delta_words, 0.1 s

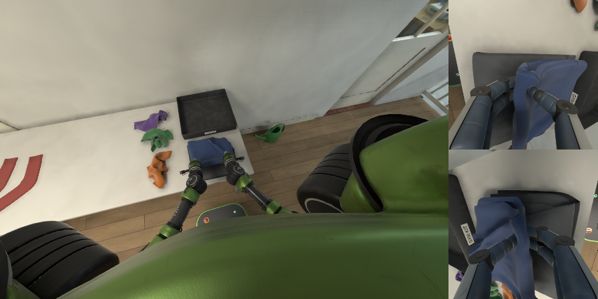R 15 867 353, -10 91 39, 22 40 -89, 4, tips 0 -11 144, 12 10 146, -12 10 146. L -164 868 307, -10 92 39, -23 -40 89, 3, tips 0 10 143, 12 -11 145, -12 -9 145. Base. Camera 955, 0 90 44, 100 0 0

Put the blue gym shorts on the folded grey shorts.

R right 4 down 3 near 16 tipaway 2 close 4t500520489i500483492m500484493 L right 3 down 3 near 16 tipaway 2 close 3t500482490i500515494m500516493
